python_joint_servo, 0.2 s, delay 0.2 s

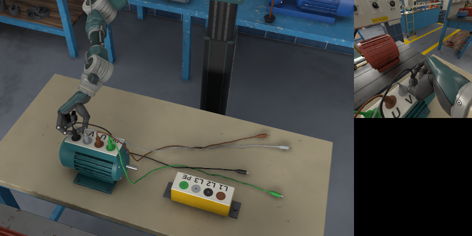R joints 48 47 -52 82 18 -57 114, 720 -313 185, 58 30 -76, 48 -88 2, 3, tips 18 34 106, 19 58 108, 6 45 63, -10 43 56, -22 42 51. Torso joints 843. Base. Camera 1405 207 1163, -64 -18 -75, -27 96 0
arm.servo_j([0.833, 0.819, -0.901, 1.430, 0.313, -0.990, 1.987])
arm.gripper.move(0.003)
arm.move_thumb(0.018, 0.034, 0.106)
arm.move_index(0.019, 0.058, 0.108)
arm.move_middle(0.006, 0.045, 0.063)
arm.move_ring(-0.010, 0.043, 0.056)
arm.move_little(-0.022, 0.042, 0.051)
torso.move(0.843)
base.move(0.000, 0.000, 0.000)

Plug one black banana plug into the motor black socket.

arm.servo_j([0.837, 0.817, -0.899, 1.428, 0.319, -0.996, 1.980])
arm.gripper.move(0.000)
arm.move_thumb(0.018, 0.033, 0.106)
arm.move_index(0.019, 0.059, 0.108)
arm.move_little(-0.022, 0.042, 0.050)
